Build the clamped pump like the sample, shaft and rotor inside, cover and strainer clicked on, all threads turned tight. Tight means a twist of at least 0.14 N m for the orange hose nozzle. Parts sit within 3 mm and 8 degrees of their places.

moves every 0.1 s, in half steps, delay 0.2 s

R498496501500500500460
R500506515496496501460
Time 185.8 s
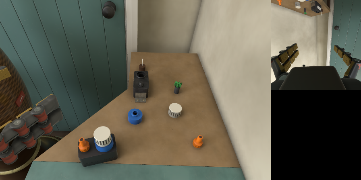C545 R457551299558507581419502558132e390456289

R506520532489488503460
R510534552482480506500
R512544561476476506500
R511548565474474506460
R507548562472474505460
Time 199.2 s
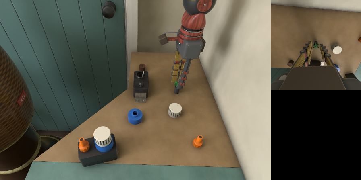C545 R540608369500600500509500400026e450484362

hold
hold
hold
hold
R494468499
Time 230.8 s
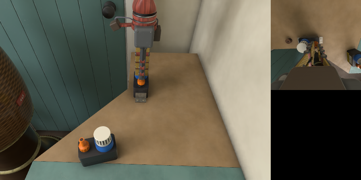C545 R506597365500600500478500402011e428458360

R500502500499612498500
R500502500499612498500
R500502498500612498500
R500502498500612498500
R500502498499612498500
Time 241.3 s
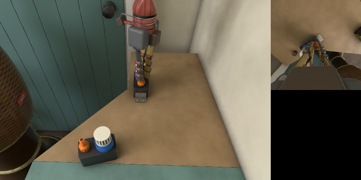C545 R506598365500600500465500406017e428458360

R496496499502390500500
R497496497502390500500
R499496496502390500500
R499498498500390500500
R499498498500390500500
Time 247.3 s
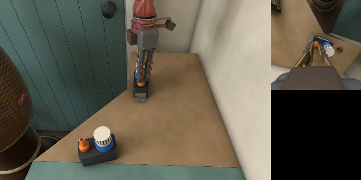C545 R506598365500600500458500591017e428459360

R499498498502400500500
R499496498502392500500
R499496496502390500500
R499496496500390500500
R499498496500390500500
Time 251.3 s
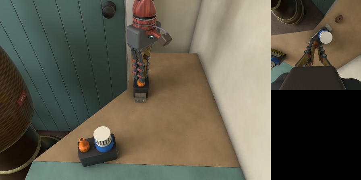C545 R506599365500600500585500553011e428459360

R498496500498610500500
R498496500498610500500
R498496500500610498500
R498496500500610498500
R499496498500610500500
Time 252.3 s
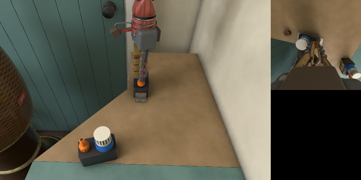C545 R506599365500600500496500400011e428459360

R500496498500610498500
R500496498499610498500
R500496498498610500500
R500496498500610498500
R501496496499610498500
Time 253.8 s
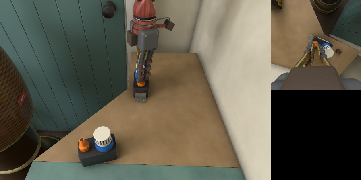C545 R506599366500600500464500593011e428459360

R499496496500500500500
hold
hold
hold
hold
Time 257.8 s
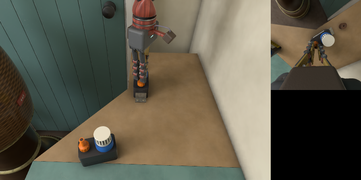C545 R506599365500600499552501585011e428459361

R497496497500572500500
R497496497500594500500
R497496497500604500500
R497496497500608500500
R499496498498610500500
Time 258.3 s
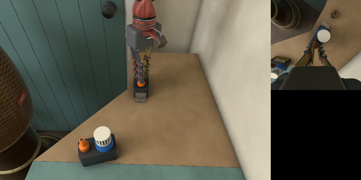C545 R506599365500600500593500536011e428459360

R499496498498612500500
R499496498498610500500
R499496498500610498500
R499496498500610498500
R499496498498610500500
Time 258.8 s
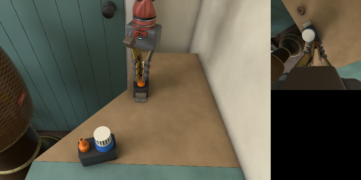C545 R506599365500600500572500431011e428459360

R499496498498610500500
R499496498499612498500
R499496498499612498500
R500496498500610498500
R500496498500610500500
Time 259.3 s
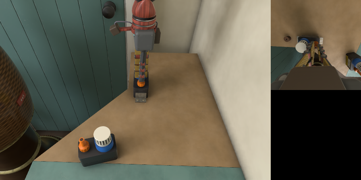C545 R506599365500600500487500401011e428459360

R500496498498610500500
R500496498499610498500
R500496498499610498500
R500496498499606498522
R501496496499576498500
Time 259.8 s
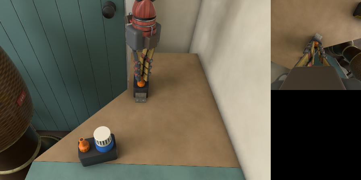C545 R506599365500600500408500461011e428459360

R500496498500542498500
R500496498500518500500
Re512500503
hold
hold
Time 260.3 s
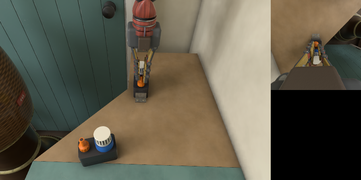C545 R506599365500600500400500498019e429459360

hold
hold
hold
hold
R497518497
R497534497500502500467
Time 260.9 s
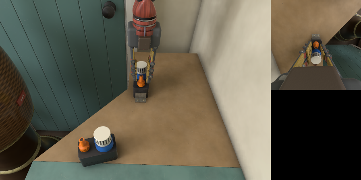C545 R506599365500600500400500498033e429459360

R497528497
R500506500500500498500
hold
hold
R497496497
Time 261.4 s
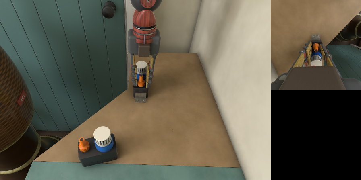C545 R506605365500600500400500499031e431462361

hold
hold
R500496498500502500500
R500496498500518500500
R500496498500536500500
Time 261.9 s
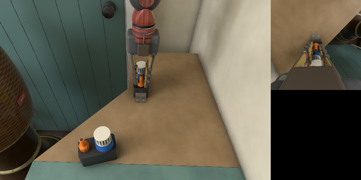C545 R506604365500600500400500499023e431462361

R500496498500544498500
R499496496499542498500
R499496496499528498500
hold
R499496496500504500500
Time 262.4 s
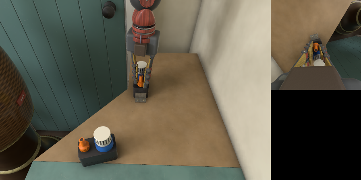C545 R506604366500600500404500528023e431462361

hold
R499496496500502500510
hold
hold
hold
hold
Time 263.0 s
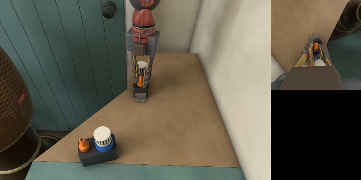C545 R506604365500600500405500531028e431462360

hold
R498492500
R498474500
R498452500
R497434497
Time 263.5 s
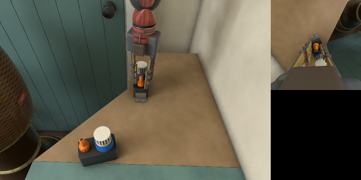C545 R506602365500600500405500531033e430461360

R495428497500500498537
R492428498501500488500
R488430499501500478500
R484430498501500471500
R482430498501500469500
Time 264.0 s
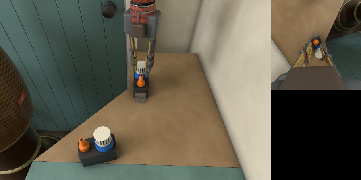C545 R505586365507600500405506531033e417448360

R486442499502500474500
R490458498502500482500
R495478497500500492500
hold
hold
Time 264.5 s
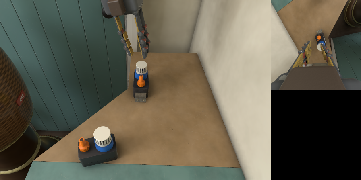C545 R501572365529596501409528531046e401438359

hold
hold
hold
hold
hold
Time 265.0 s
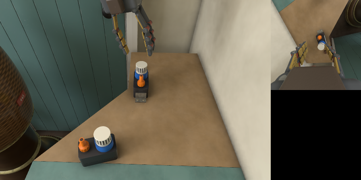C545 R502572365529596501409528531070e401438359

hold
hold
hold
hold
hold
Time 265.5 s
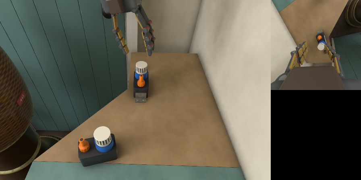C545 R502572365529596501409527531070e401438359

hold
hold
hold
hold
hold
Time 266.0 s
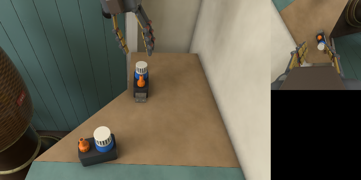C545 R502572365529596501409527531070e401438359

done
